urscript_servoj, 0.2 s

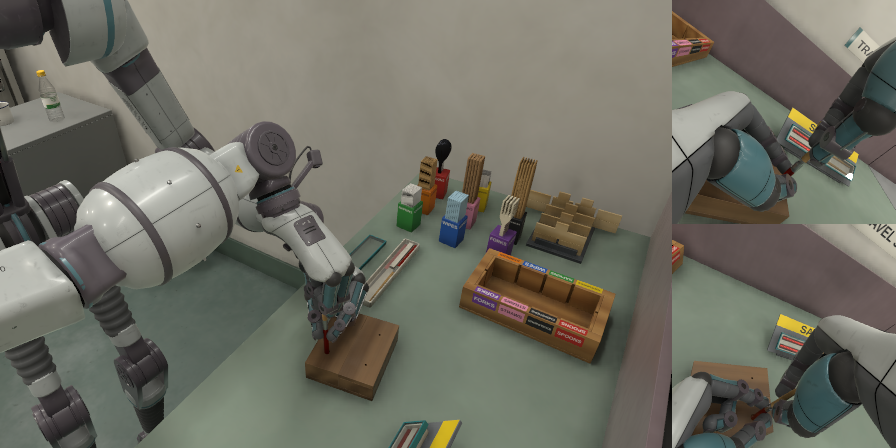R joints 82 5 -89 101 31 -100 99, 581 236 150, -1 1 -100, 99 -13 -1, 0, tips 20 44 153, 25 69 155, 9 55 79. L joints -4 23 5 116 57 -28 43, 578 245 84, 47 -81 -35, -87 -50 -1, 0, tips 21 -45 153, 25 -68 155, 9 -55 78. Torso joints 533. Camera 976 -158 706, -56 59 -58, 73 68 0
servoj([1.4234, 0.0843, -1.5471, 1.7703, 0.5386, -1.7494, 1.7206]) # right
rq_move(255) # right
set_thumb([0.020, 0.044, 0.153]) # right
set_index([0.025, 0.069, 0.155]) # right
set_middle([0.009, 0.055, 0.079]) # right
servoj([-0.0628, 0.4078, 0.0844, 2.0208, 0.9939, -0.4804, 0.7499]) # left
rq_move(255) # left
set_thumb([0.021, -0.045, 0.153]) # left
set_index([0.025, -0.068, 0.155]) # left
set_middle([0.009, -0.055, 0.078]) # left
set_torso([0.533])

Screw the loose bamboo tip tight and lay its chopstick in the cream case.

servoj([1.4305, 0.0927, -1.5569, 1.7799, 0.5359, -1.7216, 1.6837]) # right
set_thumb([0.021, 0.042, 0.153]) # right
servoj([-0.0625, 0.4080, 0.0839, 2.0195, 0.9945, -0.4792, 0.7491]) # left
set_thumb([0.023, -0.057, 0.150]) # left
set_index([0.027, -0.056, 0.150]) # left
set_middle([0.009, -0.056, 0.078]) # left
